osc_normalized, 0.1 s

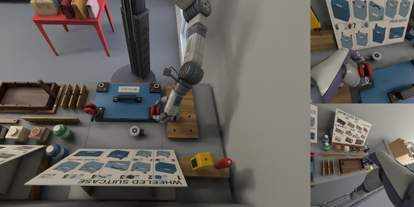R 446 68 465, 0 0 -100, 100 0 0, 96, tips 15 -12 123, 21 106 124, 4 106 125, -13 107 122, -28 104 102. L 371 576 98, 30 -55 -78, -76 -63 15, 34, tips 15 -21 124, 24 -71 125, 6 -71 125, -10 -43 56, -22 -42 51. Base. Camera 618 762 723, -38 -30 -87, -63 78 1

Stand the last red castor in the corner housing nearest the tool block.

[0.000, 0.000, 0.000, 0.000, 0.000, 0.000, -1.00, 0.000, 0.000, 0.000, 0.000, 0.000, 0.000, 0.000, 0.000, 0.000, 0.000, 0.000, 0.000, 0.000, 0.000, 0.000, 0.000, -0.001, -0.005, 0.000, 0.000, 0.000, 0.59, 0.000, 0.000, 0.000, 0.000, 0.000, 0.000, 0.000, 0.000, 0.000, 0.000, 0.000, 0.000, 0.000, 0.000, 0.000, 0.000, 0.000, 0.000]
